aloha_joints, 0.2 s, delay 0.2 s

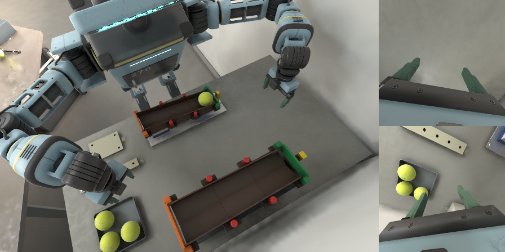R joints 134 46 -92 91 -80 96 11, 554 -275 179, 0 2 -100, -56 83 1, 74. L joints 131 72 -97 107 -86 92 126, 470 405 111, -1 0 -100, 100 0 -1, 104. Torso joints 358. Base. Camera 764 -93 794, -44 15 -89, 45 89 -7
[2.278, 1.252, -1.689, 1.875, -1.504, 1.606, 2.192, 0.94, 2.333, 0.809, -1.610, 1.589, -1.399, 1.683, 0.190, 0.67, 0.358, 0.000, 0.000, 0.000]

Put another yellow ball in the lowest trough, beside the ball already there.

[2.278, 1.252, -1.689, 1.875, -1.504, 1.606, 2.192, 0.94, 2.267, 0.663, -1.613, 1.103, -1.474, 1.672, -0.292, 0.67, 0.358, 0.000, 0.000, 0.000]
